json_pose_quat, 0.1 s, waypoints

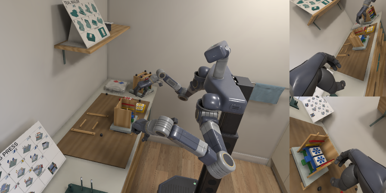R 523 -243 241, 27 0 -96, 83 50 23, 40, tips 15 19 124, 24 74 126, 6 74 126, -10 40 66, -21 39 60. L 403 379 355, 18 -18 -97, -68 68 -26, 38, tips 16 -20 125, 24 -73 125, 6 -73 125, -10 -40 66, -21 -39 59. Base. Camera 303 1188 1024, 11 -87 -48, -98 -17 9
{"right": {"position": [0.523, -0.243, 0.241], "rotation": [0.116, 0.495, 0.858, 0.068], "gripper": 0.040, "thumb": [0.015, 0.019, 0.124], "index": [0.024, 0.074, 0.126], "middle": [0.006, 0.074, 0.126], "ring": [-0.010, 0.040, 0.066], "little": [-0.021, 0.039, 0.060]}, "left": {"position": [0.403, 0.379, 0.355], "rotation": [0.048, -0.379, 0.916, -0.121], "gripper": 0.038, "thumb": [0.016, -0.020, 0.125], "index": [0.024, -0.073, 0.125], "middle": [0.006, -0.073, 0.125], "ring": [-0.010, -0.040, 0.066], "little": [-0.021, -0.039, 0.059]}, "base": [0.000, 0.000, 0.000]}

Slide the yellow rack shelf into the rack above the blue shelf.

{"right": {"position": [0.528, -0.254, 0.238], "rotation": [0.103, 0.556, 0.821, 0.074], "gripper": 0.039, "index": [0.024, 0.075, 0.126], "middle": [0.006, 0.075, 0.125], "little": [-0.021, 0.039, 0.059]}, "left": {"rotation": [0.048, -0.377, 0.917, -0.120], "gripper": 0.039, "thumb": [0.015, -0.020, 0.125]}}
